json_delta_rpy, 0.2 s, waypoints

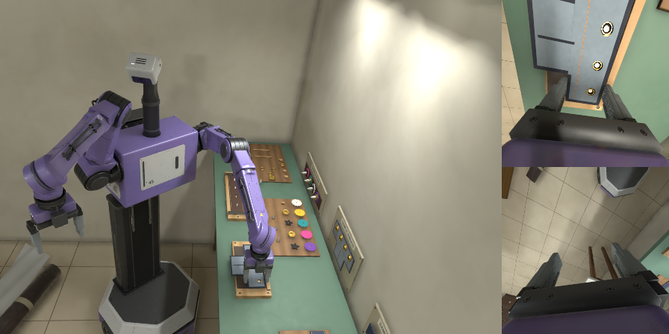R 360 -466 336, 0 0 -100, 0 100 0, 94. L 624 63 37, 3 3 -100, 61 79 4, 66. Base. Camera 1165 -666 1099, -55 63 -55, 69 72 12

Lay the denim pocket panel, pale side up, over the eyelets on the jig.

{"right": {"position": {"x": 0.0, "y": 0.1, "z": 0.0}}, "left": {"position": {"x": -1.1, "y": -0.1, "z": -0.2}, "rotation": {"roll": 0.0, "pitch": 0.1, "yaw": 0.0}, "grip": 0.81}}
